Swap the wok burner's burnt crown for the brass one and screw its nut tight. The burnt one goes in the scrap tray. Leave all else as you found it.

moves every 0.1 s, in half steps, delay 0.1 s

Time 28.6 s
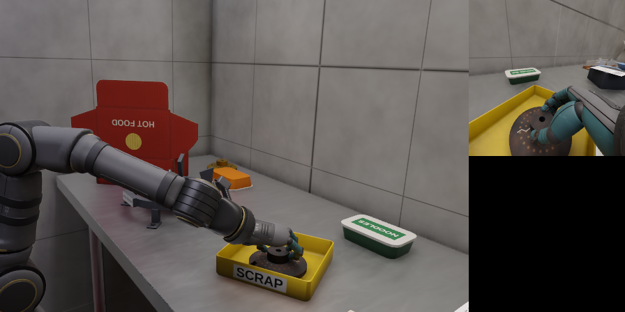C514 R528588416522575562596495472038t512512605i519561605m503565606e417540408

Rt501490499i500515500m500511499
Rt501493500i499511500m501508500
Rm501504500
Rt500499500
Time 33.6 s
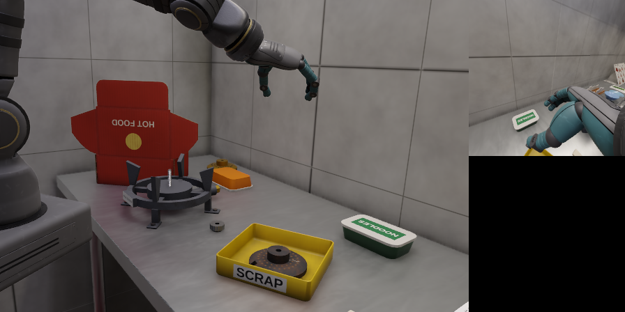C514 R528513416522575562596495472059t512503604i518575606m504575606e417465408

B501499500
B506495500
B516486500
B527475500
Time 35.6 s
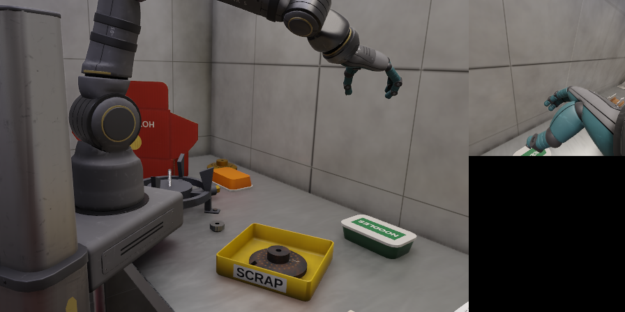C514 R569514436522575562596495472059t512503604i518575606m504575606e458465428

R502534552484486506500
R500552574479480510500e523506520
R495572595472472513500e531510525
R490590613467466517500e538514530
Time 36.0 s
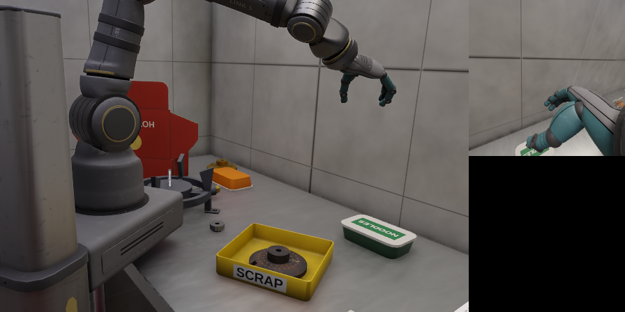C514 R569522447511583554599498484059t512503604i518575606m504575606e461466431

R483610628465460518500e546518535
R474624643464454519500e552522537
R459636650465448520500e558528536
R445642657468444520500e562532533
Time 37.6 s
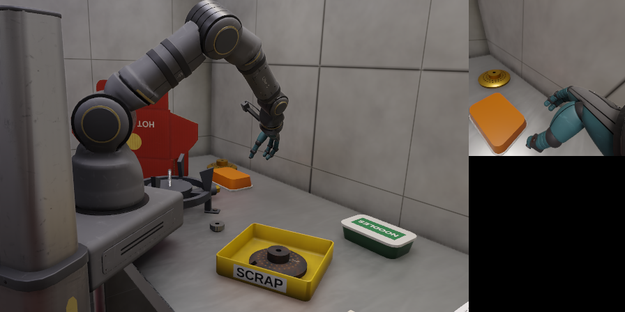C514 R523568532456587524564511576059t512503604i518575606m504575606e496489438

R473446556529490503500e527530477
R483454541523492501500e521524483
R491468525e513516487
R494482513509498501500e508510491
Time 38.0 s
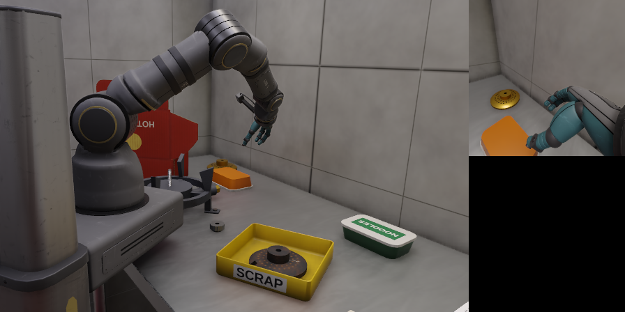C514 R519560540454583533559501580059t512503604i518575606m504575606e499493435

hold
R499498502502500501500
hold
hold
hold
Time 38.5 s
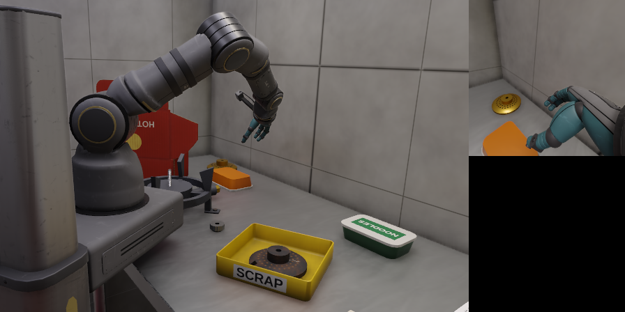C514 R519559541454582534559500580059t512503604i518575606m504575606e500494435

R491508518
R481518540
R467534572
R459546595
R448554612
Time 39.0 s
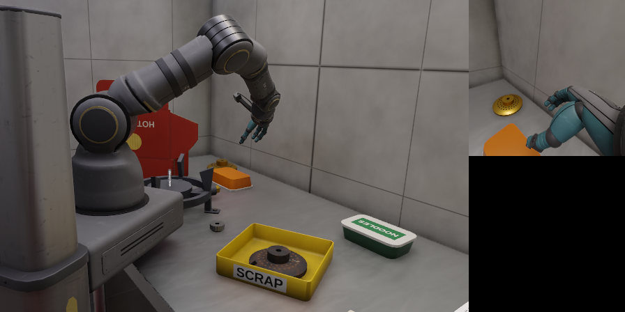C514 R516562547454582534559500581059t512503604i518575606m504575606e499496443

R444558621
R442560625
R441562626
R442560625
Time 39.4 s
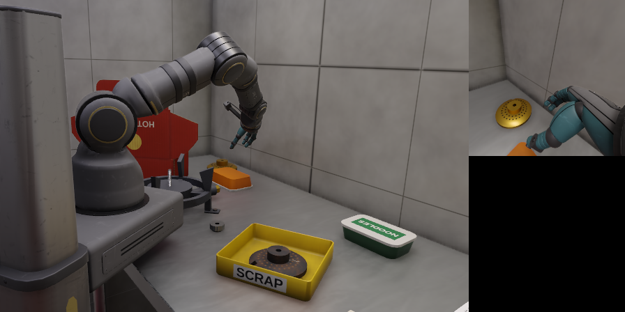C514 R508571565453582534559501581059t512503604i518575606m504575606e495505460

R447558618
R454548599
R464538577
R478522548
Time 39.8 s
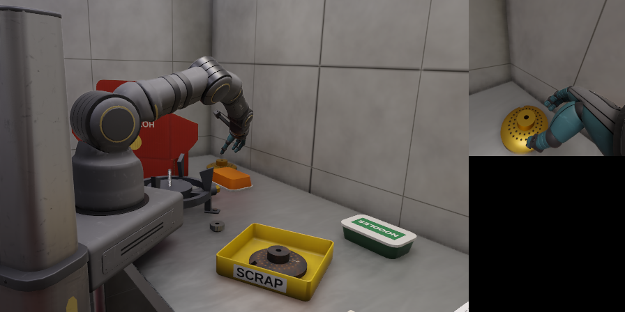C514 R500580583453582534559501581059t512503604i518575606m504575606e487517475

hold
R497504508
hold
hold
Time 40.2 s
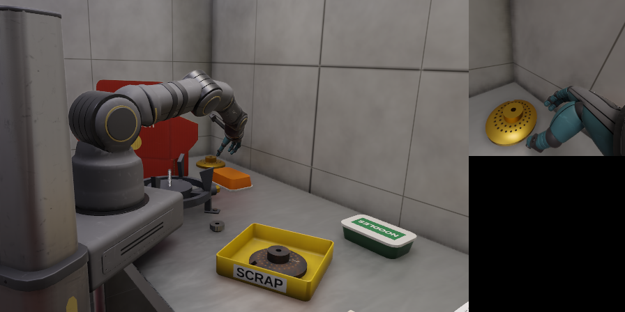C514 R498582587454582534559500580059t512503604i518575606m504575606e484521478

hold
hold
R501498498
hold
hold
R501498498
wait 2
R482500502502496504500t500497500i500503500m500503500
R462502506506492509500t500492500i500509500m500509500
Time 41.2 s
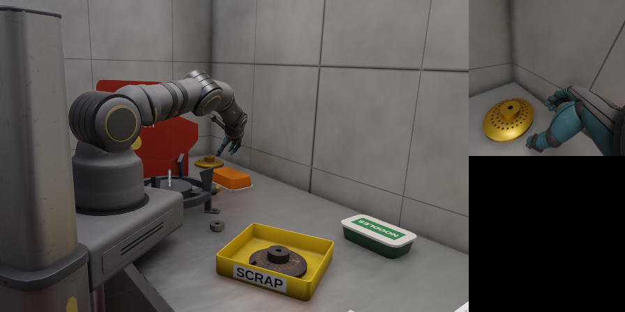C514 R498582587454582534559500580059t512503604i518575606m504575606e484521477

R443504510511486519500t500487499i500512499m500514499
R435506512517480528500i500510498
R432506513520478535500
R432506513522476536500m500502500
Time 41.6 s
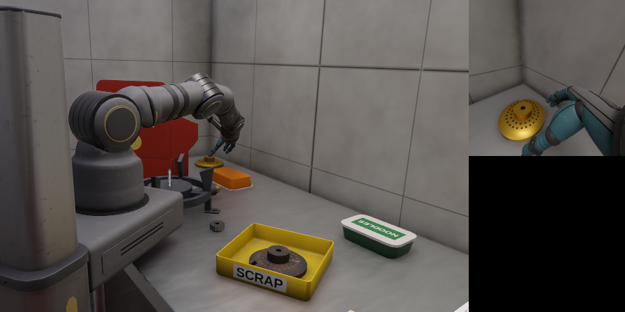C514 R488583589441573535552501586081t512490603i518588604m504589605e486526477

R436504513518480531500i500501500
R443504510514484523500
R460502507
hold
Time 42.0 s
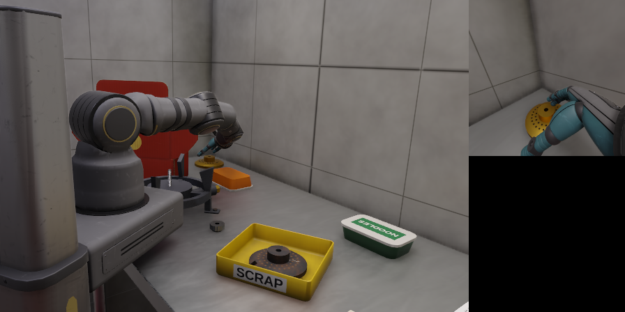C514 R478583591429561534543500590081t512490603i518589604m504590605e485534477

hold
hold
hold
R500510500
R500522500
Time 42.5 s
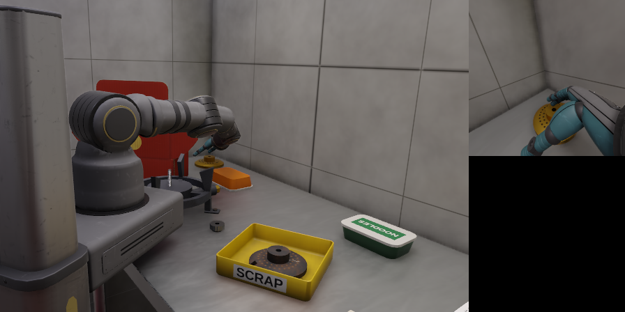C514 R477583591428560534543500590081t512490603i518589604m504590605e485535477

R500528500
R501526498
R507516490
R512508482499502497500
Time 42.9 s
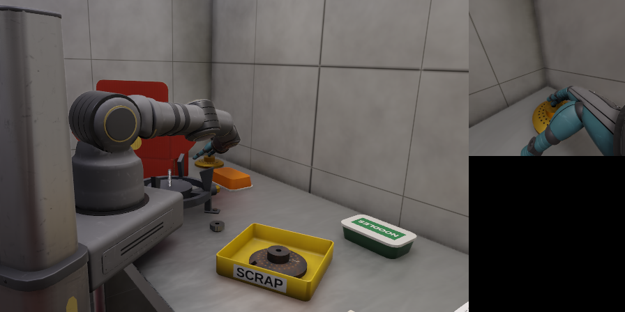C514 R477587591428560534543500590081t512490603i518589604m504590605e484538478

R518504473495504492500
R524500468494506487500m498499500
R527500463491508485500
R528500461490508482500m497497500
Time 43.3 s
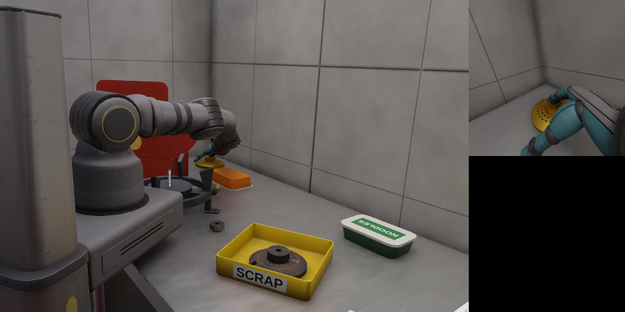C514 R479588588431564534544500590081t512490603i518589604m506592605e489533474

R528500461489508481500m496497501
R528500461487508480500m496496501
R528500461489510481500
R528500461489508483500
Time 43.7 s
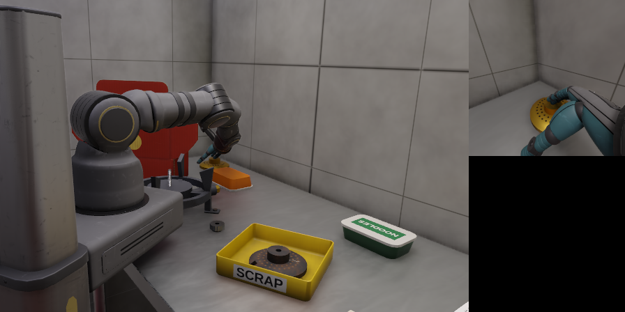C514 R483588582439572533547499588081t512490603i518589604m505591605e492524471

R527502463492508487500m496496500
R525500466m496496500
R520496477m496496500
R513490487497502498500
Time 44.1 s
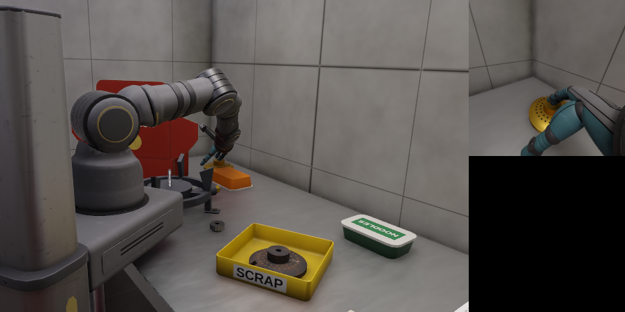C514 R486588577445577533550499587081t512490603i518589604m504590605e494518468

R507482493m496497501
R505476496
R502478497
Rm501501500
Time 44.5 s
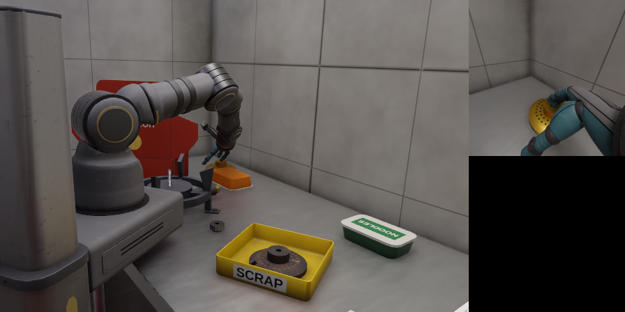C514 R487585576446578532550500586081t512490603i518589604m500587606e493515468

R500494500m503502500
Rm503503499
hold
hold
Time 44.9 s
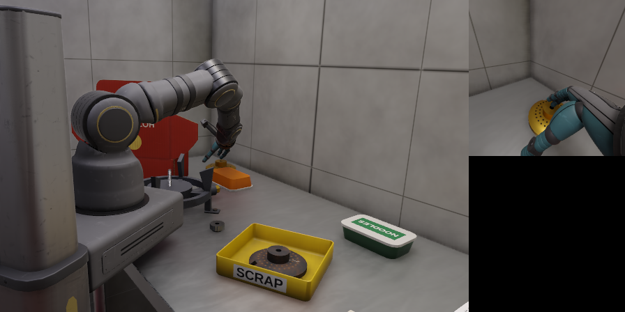C514 R487584576446578532551500586081t512490603i518589604m503589605e493514468

R512498518498502499500t500502501i500494501m501497500
R525500535496506495500t500508501i500488501m500491500
R539508557492512490500t500512501i500486501m500487500
R546518566492516487500t500511501i500490500m500487500
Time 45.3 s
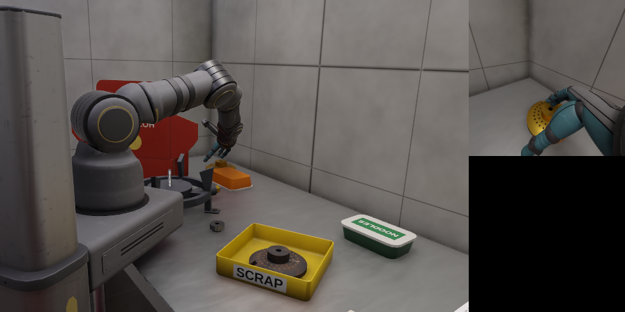C514 R489584579447579532552500586076t512493604i518580605m503584605e490516472

R534530554493514488500t500509500i500495500m500495500
R520538532497510491500t500505499m500495500
R508534513t500503498i500499500
Rt500499500i500495500m500495500
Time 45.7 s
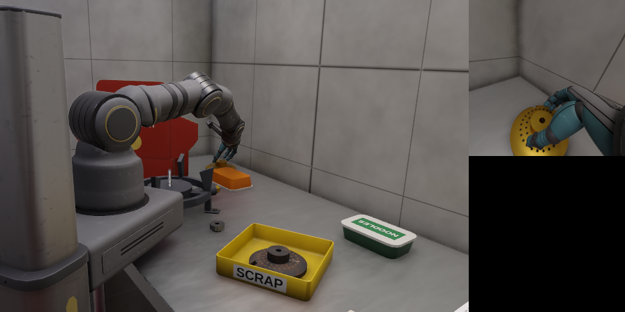C514 R495590587454583532558500582055t513505605i518573605m503573605e483524479

Rt500500499i500499500m500499500
Rt500501500
Ri500502500
hold
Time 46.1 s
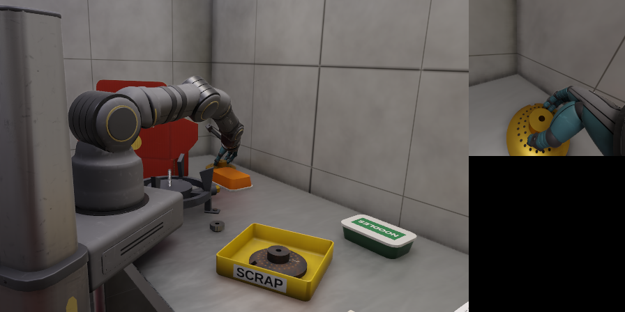C514 R495591587455583533558499581053t513506605i518572605m504572605e483524479

Rt500503500i500497500m499498501
R498502499t500505500i500495500m499495501
Ri500495500
R497502498t500505500i500495500m500495500
Rt500504500i500495500m500495500
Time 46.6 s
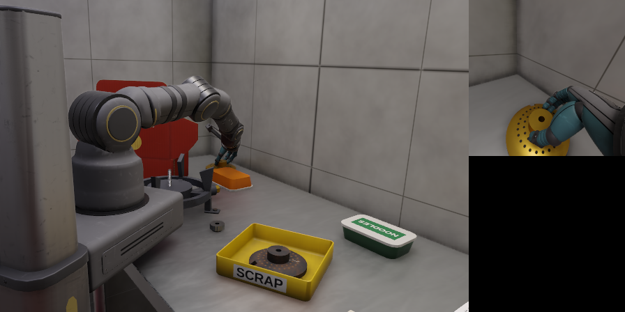C514 R495590587455583533558499581044t513511605i518566605m504569605e483524479

Rt500499500i500495500m500495500
Ri500495500m499495500
Ri500499500m499495500
Rm500495500
Rm500495500
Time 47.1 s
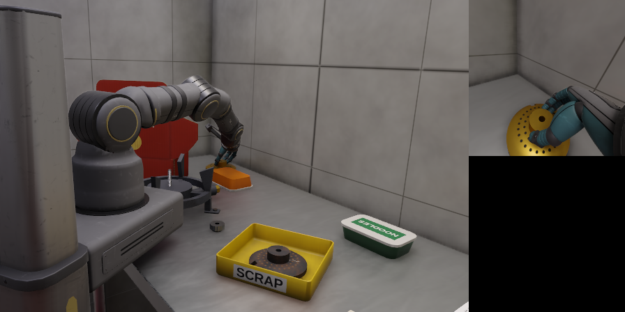C514 R495590587455583533558499581039t513511605i518562606m504562605e483524479

Rt500502500i500498500m500499500
Rt501510499i500493499m500497499
Rt501518497i500488497m500495498
Rt502522496i499485496m500492498
hold
Rt501522495i499484496m500491498
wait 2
R499494497
R499486497
R499472497
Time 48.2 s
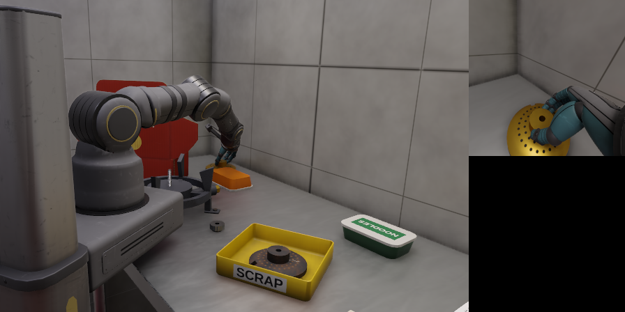C514 R495590587454583532558500581035t512513604i517561605m504562605e483523479

R501462498t502519496i500485497m500492498
R503462499t503522495i500484496m500491497
Rt505522495i500485496
R504478498
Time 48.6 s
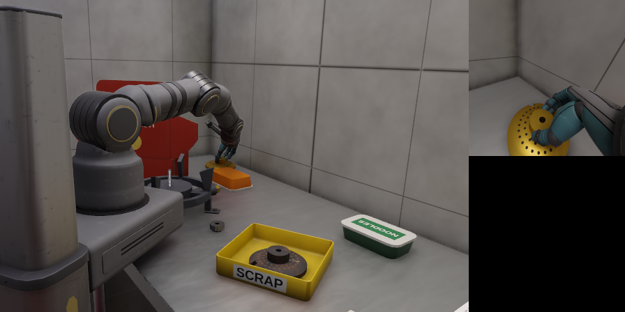C514 R495587587454583532558500581035t510513604i518561606m503562605e483521478

hold
hold
hold
hold
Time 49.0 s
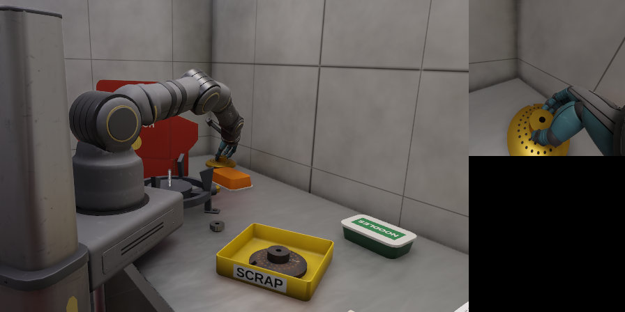C514 R495585587454583532558500581035t511513604i518561606m503561605e483520478

hold
hold
R499492497
Rt506522496
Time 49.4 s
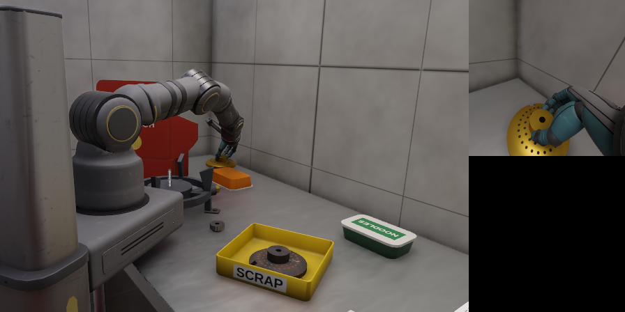C514 R495585587454583532558500581035t511513604i518561606m503561605e483520478

hold
hold
R504472493
R510450485
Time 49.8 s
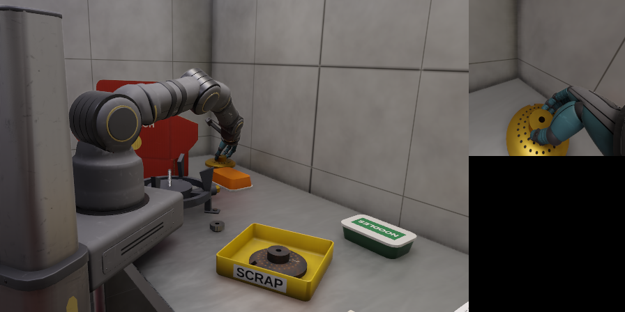C514 R495585587454583532558500581035t512513605i518560606m503561605e483519478

R522426462500496500500
R536420438499490502500
R550436409499478502500
R562458387499466502500e586482401
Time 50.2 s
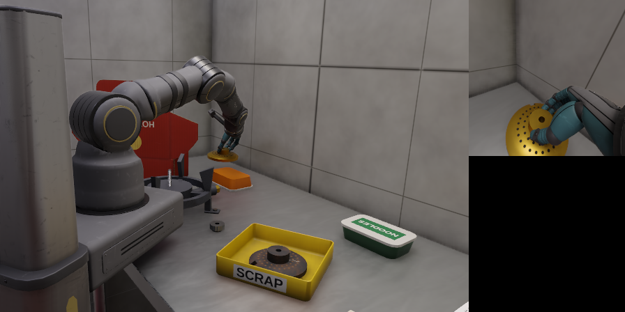C514 R499575580453583530555500584035t513513605i518560606m503561605e488510471

R566478374500454500500e590508396
R569486368502450501500e583526399
R570488367502448501500e566530410
R570490364502446501500e551532421
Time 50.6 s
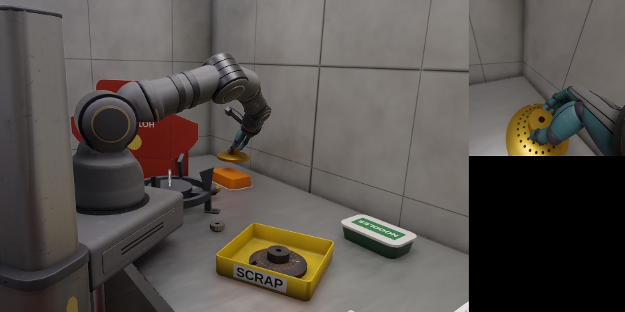C514 R509573560447583518534500594035t513512605i518560605m503561605e501512456

R568492363502446501500
R562496361502446501500
R556498360501446503500t503523495m500493498
R546500356499446502500
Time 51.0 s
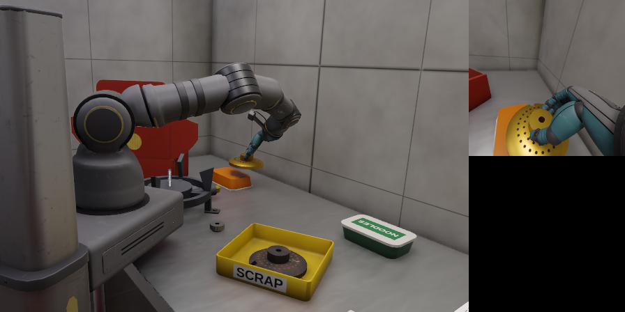C514 R519573539445583504507500600035t512512605i518560605m503561605e507517446

R538502355499448502500
R530506352499448502500
R523508352499448502500
R516510351499446502500
